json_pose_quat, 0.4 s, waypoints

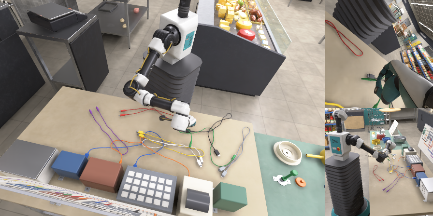R 382 -356 76, 18 12 -98, -31 95 6, 0, tips 18 39 107, 19 52 108, 6 45 63, -10 43 56, -22 42 51. Base. Camera 619 -914 910, -40 52 -75, 75 66 7
{"arm": {"position": [0.382, -0.356, 0.076], "rotation": [0.098, -0.151, 0.983, 0.046], "gripper": 0.000, "thumb": [0.018, 0.039, 0.107], "index": [0.019, 0.052, 0.108], "middle": [0.006, 0.045, 0.063], "ring": [-0.010, 0.043, 0.056], "little": [-0.022, 0.042, 0.051]}, "base": [0.000, 0.000, 0.000]}

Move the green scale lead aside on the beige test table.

{"arm": {"position": [0.400, -0.352, 0.025], "rotation": [0.102, -0.139, 0.985, 0.026], "thumb": [0.019, 0.046, 0.103], "index": [0.021, 0.044, 0.103], "middle": [0.006, 0.044, 0.063], "ring": [-0.010, 0.044, 0.056], "little": [-0.021, 0.042, 0.051]}}
